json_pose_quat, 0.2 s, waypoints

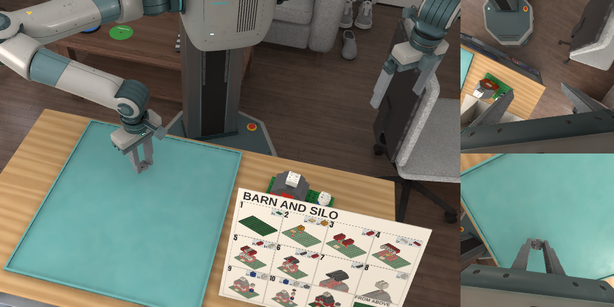R 464 -343 71, 0 0 -100, 52 -85 0, 31. L 548 329 288, 0 0 -100, -15 99 0, 128. Base. Camera 1213 -349 1064, -58 20 -79, 26 96 6
{"right": {"position": [0.464, -0.343, 0.071], "rotation": [0.002, -0.962, -0.272, -0.002], "gripper": 0.031}, "left": {"position": [0.548, 0.329, 0.288], "rotation": [0.000, -0.076, 0.997, 0.002], "gripper": 0.128}, "base": [0.000, 0.000, 0.000]}

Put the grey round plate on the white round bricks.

{"right": {"position": [0.484, -0.285, 0.101], "rotation": [0.002, -0.955, -0.295, -0.001], "gripper": 0.028}, "left": {"position": [0.549, 0.329, 0.288], "rotation": [0.000, -0.076, 0.997, 0.001]}}
